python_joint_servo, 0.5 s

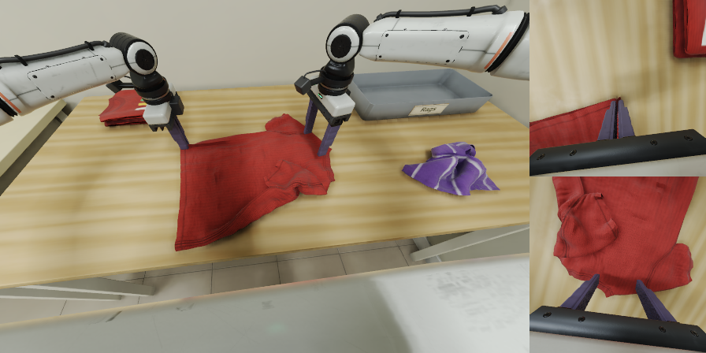R joints 104 37 -107 88 99 -80 -52, 527 -208 49, 5 -1 -100, 98 19 4, 85. L joints 92 30 -97 71 91 -82 -49, 588 197 23, 7 0 -100, 100 0 7, 4. Torso joints 270. Base. Head -7 54. Camera 142 -9 429, 58 -7 -81, -12 -99 0
right.servo_j([1.807, 0.652, -1.876, 1.536, 1.723, -1.397, -0.910])
right.gripper.move(0.085)
left.servo_j([1.611, 0.517, -1.685, 1.235, 1.587, -1.438, -0.857])
left.gripper.move(0.004)
torso.move(0.270)
base.move(0.000, 0.000, 0.000)
head.move(-0.120, 0.949)

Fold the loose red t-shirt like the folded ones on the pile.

right.servo_j([1.841, 0.786, -1.906, 1.759, 1.736, -1.399, -0.763])
left.servo_j([1.613, 0.517, -1.685, 1.237, 1.586, -1.439, -0.856])
left.gripper.move(0.006)
torso.move(0.269)
head.move(-0.117, 0.948)
